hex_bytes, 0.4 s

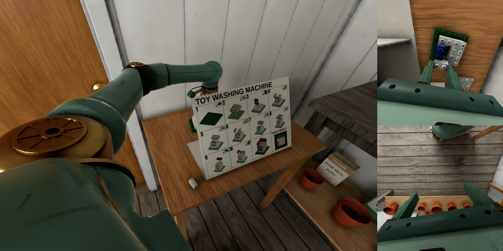R 400 331 -81, 0 100 0, -57 0 82, 110. L 88 461 587, 1 100 0, -18 0 98, 30. Base. Head 55 42. Camera 1296, 0 67 74, 100 0 0

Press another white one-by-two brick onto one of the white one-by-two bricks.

800800800800800800000805804887800800800CF6800800800800800
